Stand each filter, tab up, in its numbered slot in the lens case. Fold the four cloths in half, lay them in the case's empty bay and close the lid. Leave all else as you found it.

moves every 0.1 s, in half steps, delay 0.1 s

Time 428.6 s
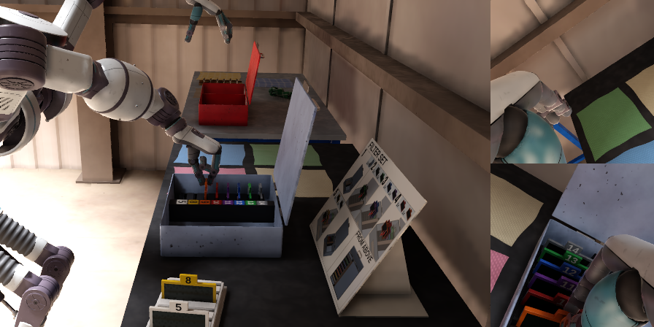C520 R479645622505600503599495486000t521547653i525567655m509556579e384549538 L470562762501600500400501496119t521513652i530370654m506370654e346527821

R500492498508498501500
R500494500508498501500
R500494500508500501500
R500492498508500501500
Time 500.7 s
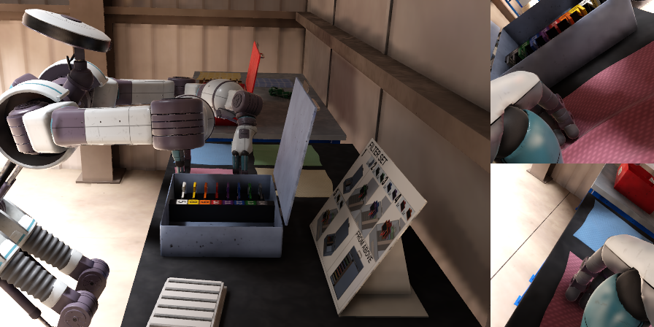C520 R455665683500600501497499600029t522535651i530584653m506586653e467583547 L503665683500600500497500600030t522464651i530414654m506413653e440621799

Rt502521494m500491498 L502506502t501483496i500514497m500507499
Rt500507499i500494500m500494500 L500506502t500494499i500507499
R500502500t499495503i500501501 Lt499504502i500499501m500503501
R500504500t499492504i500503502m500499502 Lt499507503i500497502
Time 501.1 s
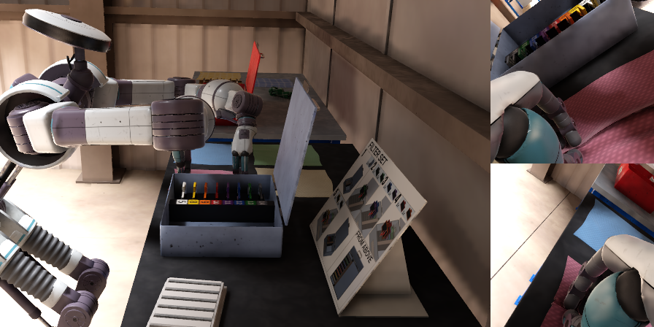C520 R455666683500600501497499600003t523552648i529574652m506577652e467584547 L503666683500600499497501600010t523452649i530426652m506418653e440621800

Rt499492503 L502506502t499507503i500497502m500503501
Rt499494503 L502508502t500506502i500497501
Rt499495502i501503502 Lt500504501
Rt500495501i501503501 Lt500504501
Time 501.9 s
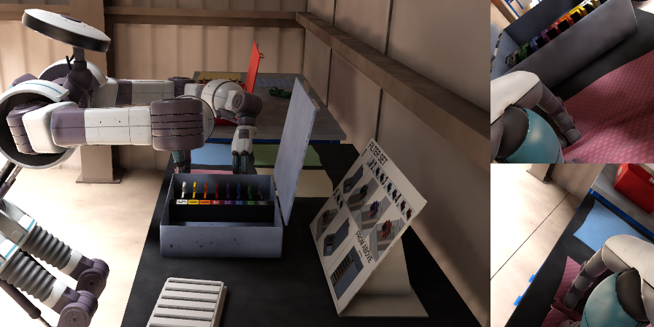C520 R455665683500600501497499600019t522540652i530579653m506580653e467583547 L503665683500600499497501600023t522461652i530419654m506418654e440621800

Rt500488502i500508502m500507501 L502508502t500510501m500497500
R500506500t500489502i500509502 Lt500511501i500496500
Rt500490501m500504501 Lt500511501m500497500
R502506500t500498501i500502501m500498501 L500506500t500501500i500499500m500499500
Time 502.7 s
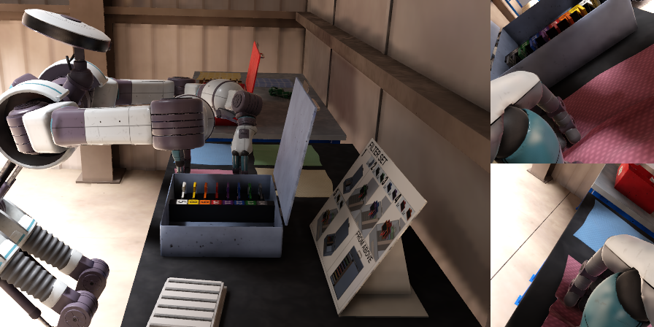C520 R455665683500600501497499600021t522539652i529578654m506584654e467583547 L502666683500600500497500600012t522454650i530425652m506419653e440621800

Rt501515496m500495499 Lt501489497i500507499m500505499
R500504498t500506498 Lt500497500i500503500
R500504500t500499501i500499500 Lt500500501i500501501
Rt499497502i500500501m500500501 L500506502t499503502i500500501m500501501
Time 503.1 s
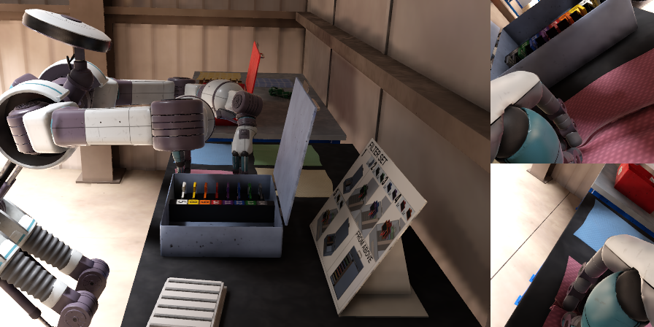C520 R455666683500600501497499600004t523551649i529572652m506579653e467584546 L503666683500600500497500600002t523448649i530428652m506423652e440621800

R500504500t499495502i500502501 Lt499505502i500499501
R500506500t499495502i500502501 L500508500t499506502i500498501
Rt500495501i500503501 Lm500500501
Rt500496501 Lt499505501i500497501
Rt500494502i500504502m500500501 L500506502t499507502i500496501m500499501
R500504500t499493502m500499501 Lt499507503i500494502m500497502
Rt500495501m500502501 Lt500503501i500498501m500498501
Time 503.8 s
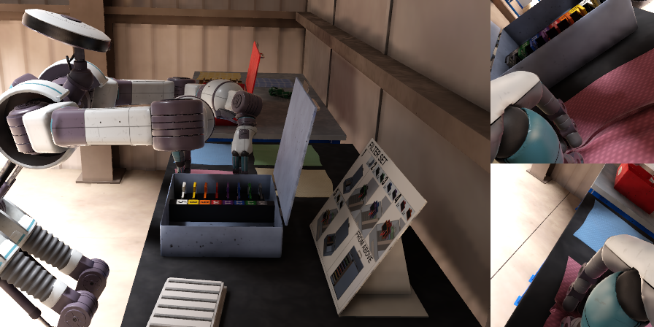C520 R455665683500600501497499600009t522546651i529572653m506578653e467584546 L503665683500600500497500600009t522454651i530426653m506424653e440621800

R500506500t500502500i501500500m500499500 Lt500499500i500501500m500500501
Rt501508498i500497499 Li500502500
Rt501516495i500492497m500496498 Lt501491497i500507498m500503499
Rt503525490i499486494m500492497 Lt502481493i500513496m500506498
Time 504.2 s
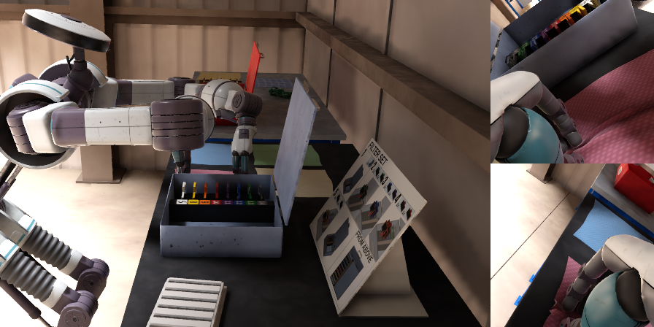C520 R455665683500600501497499600005t522549651i530571653m506578653e467584546 L503665683500600499497501600006t522452651i530427654m506425653e440621800

Rt503523490i500485494m500492497 Lt503475490i499517493m501508497
Ri500485494 Li499515494
Ri500484494m500497499 Li499516494m500505498
Rt503520491m500497500 L502506500t503478490i500517493m500505498
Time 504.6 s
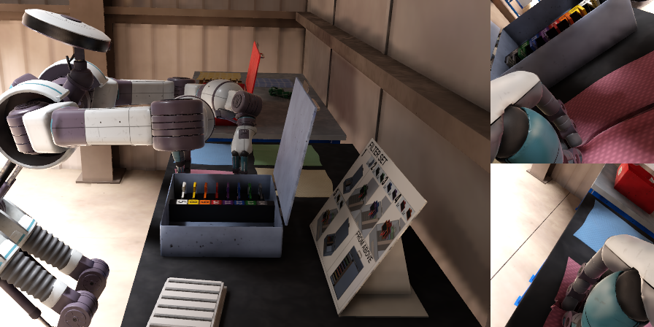C520 R455665683500600501497499600000t522553649i530571653m506570651e467584546 L502665683500600500497500600000t522448650i529428653m506429652e440621800

Rt503521491i499483494 Li500518493
Lt503478490m500505498
Rt503522491i499482493m501497499
Lt503477490
Rt503523490i499481493m500497499 Li500519493
Rm500496499 Lm501505498
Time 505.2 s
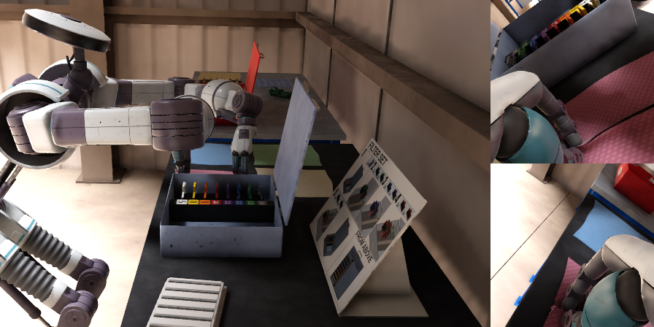C520 R455665683500600501497499600000t522553650i529571654m506569651e467584546 L503665683500600500497500600000t523448650i531429654m506431652e440621800

R502506500 L502504500
R502498500t503524489i500480492 L500498500m500505498
R502492498498500500500 L500490500t502476489m500505498
R500486500 L500484500i498519492
R500482500m500496499 L500480500m500505498
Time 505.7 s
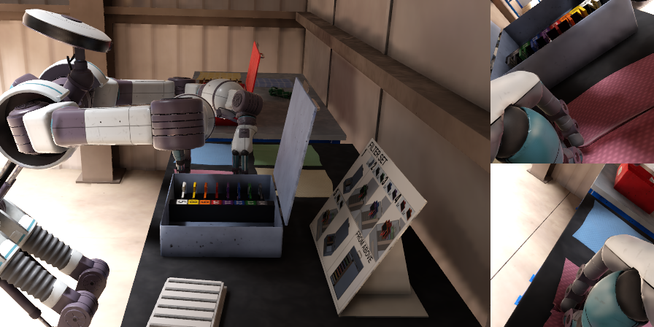C520 R455664683500600500497500600000t521555650i531569654m506568652e467582546 L503664683500600500497500600000t523447650i532429654m506431652e440621800

R500480500 L500478500
R500480500t504522490m500495498 L502480500
R500482500i498481492 L502482500m501505498
R500482500498498502500t504522490 L500482500
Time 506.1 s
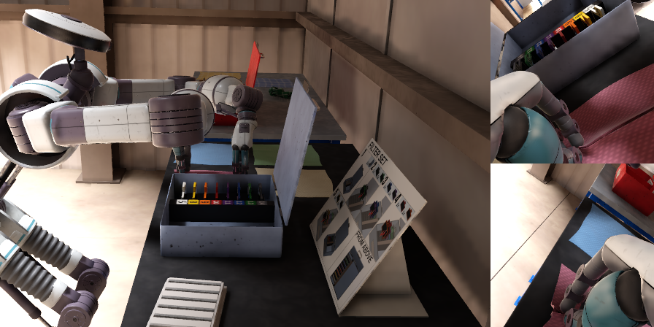C520 R455659683500600500497500600000t521556650i531569654m506568652e466581546 L503659683500600500497500600000t522447650i531429654m506432652e441619799

R500482500 L500482500
R500480502t504523490i497481492e496480500 L500480500i498520492
R500478500e494482499 L502478500e502486500
R500474500m501494497 L500474500
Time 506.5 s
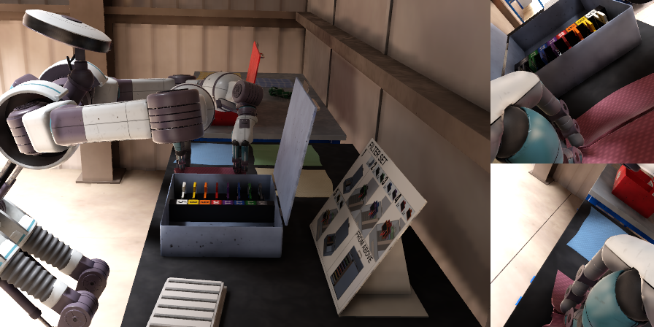C520 R455656683500600499496500600000t520557650i530569654m506568652e466578546 L503656683500600500497500600000t522447650i532429654m506432652e441618799

R500468500i500479491 L500466500t503476489
R498466500t506523489 L500466500m500505498
R500462500 L502462500
R500462502m500493497 L502462500
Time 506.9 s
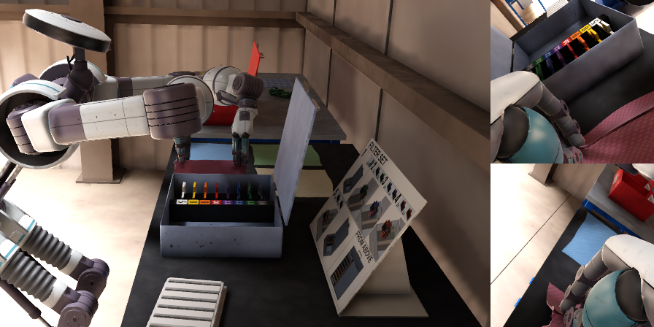C520 R455649683499600499496501600000t521557650i531568654m506569652e465576545 L503649683500600500497500600000t522447650i532429654m506432652e442615799

R500462500e492478501 L500462500
R500464500e490474497 L500462500
R500462500e491478495 L500462500
R500462500 L500462500
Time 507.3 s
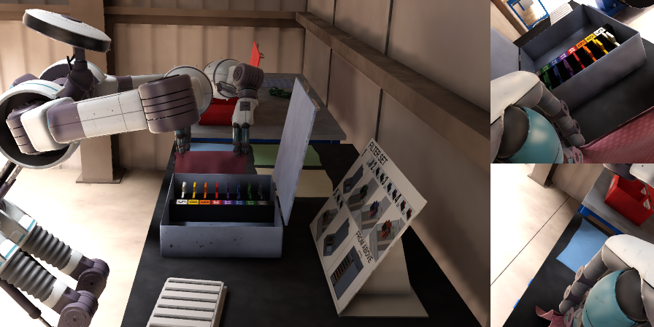C520 R455641683499600500496500600000t520557650i531567654m506568653e463571545 L503641683500600500497500600000t522447650i532429654m506432652e443612799

R500462500 L500462498e507476495
R500464500 L502464498
R500462500 L502462500
R500462500 L500462500
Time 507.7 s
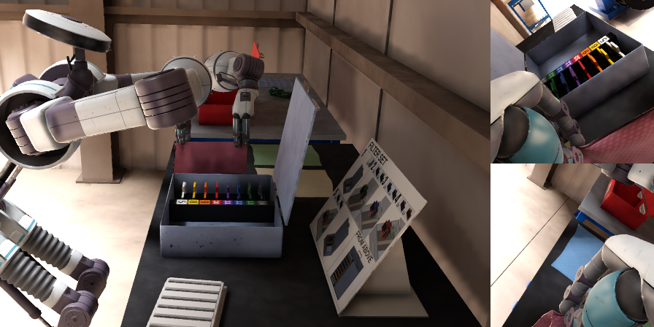C520 R455632683499600500496500600000t520557650i531567654m506568653e461568544 L503632683500600500497500600000t522447650i532429654m506432652e444607798

R500462500 L500462500
R500464500e492480501 L502462500
R502462502 L502462500
R500462502 L500462500
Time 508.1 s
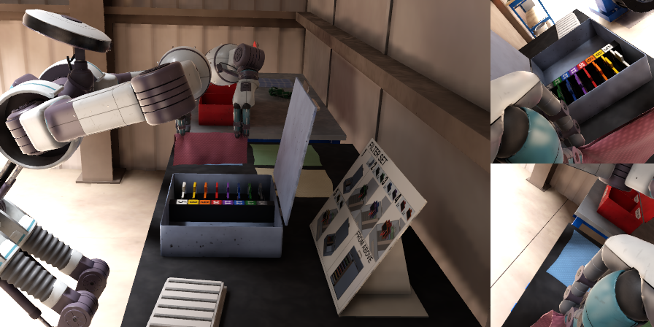C520 R455624683499600500496500600000t520557650i531567654m506568653e460564544 L503624683500600500497500600000t522447650i532429654m506432652e445604797

R500464500 L500462500
R500466500 L500464500e505478495
R500468500 L500470500502502500500e505478495
R500476500 L500478500
